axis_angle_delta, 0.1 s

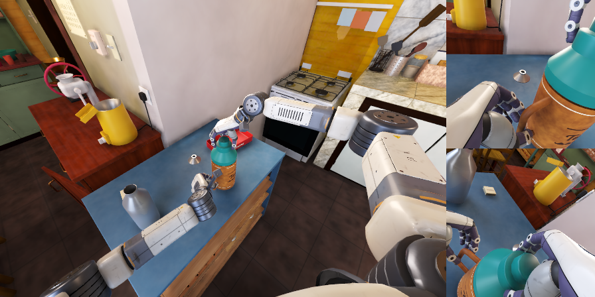R 619 -224 998, 0 0 -100, 61 79 0, 56, tips 16 12 124, 24 83 125, 6 83 125, -10 42 57, -22 41 52. L 563 -151 863, 33 -63 -71, -88 -47 0, 19, tips 15 -30 124, 21 -63 125, 4 -63 125, -12 -64 122, -28 -66 109. Base. Head -21 43. Camera 126 -30 1470, 69 -26 -68, -36 -93 0

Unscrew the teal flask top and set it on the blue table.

right position: 0.0 0.0 -0.4; rotation: 0.01 0.02 1.00 23.8; gripper: 4.1; thumb: 0.1 2.9 -0.6; index: -0.2 -1.5 -0.2; middle: 0.1 -1.5 -0.2; ring: -0.1 0.0 0.0; little: 0.1 -0.1 0.0
left position: 0.1 0.0 0.0; rotation: 0.43 -0.86 0.29 0.1; gripper: 1.8; thumb: 0.0 0.0 0.0; index: 0.0 0.0 0.0; middle: 0.0 0.0 0.0; ring: 0.0 0.0 0.0; little: 0.0 -0.1 0.0
base: 0.0 0.0 0.0
head: 0.1 0.0
